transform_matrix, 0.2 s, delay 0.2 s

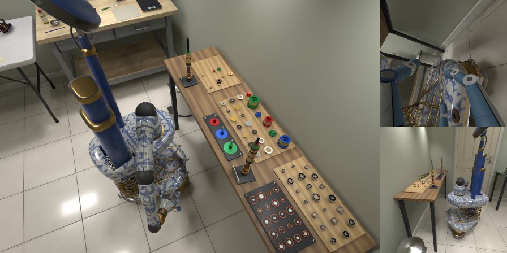R -2 -297 342, 87 41 -28, -29 -4 -96, 87, tips 0 -60 147, 9 5 147, -74 43 138. Base. Camera -251 -774 1760, 37 46 -81, 77 -63 -1
matrix: 0.401 -0.286 0.870 -0.002 -0.912 -0.037 0.408 -0.297 -0.085 -0.957 -0.276 0.342; gripper: 0.087; thumb: 0.000 -0.060 0.147; index: 0.009 0.005 0.147; middle: -0.074 0.043 0.138
base: 0.000 0.000 0.000

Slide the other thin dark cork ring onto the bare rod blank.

matrix: 0.400 -0.287 0.870 -0.002 -0.913 -0.037 0.407 -0.297 -0.084 -0.957 -0.276 0.329; gripper: 0.091; middle: -0.079 0.046 0.137
